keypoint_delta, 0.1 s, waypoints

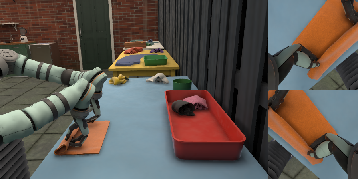R -253 392 699, -76 65 3, 65 76 -3, 6, tips 13 31 104, 18 48 106, 3 52 104. L -236 393 866, -76 65 4, -65 -76 2, 1, tips 13 -29 106, 18 -42 105, 3 -43 105. Base. Camera 425, -1 29 96, 100 4 0

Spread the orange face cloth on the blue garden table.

R499499500498497501506505500t500494500i500506499m500504501 L500499499503505503497498503t500498498i499493500m500493500 B500500500
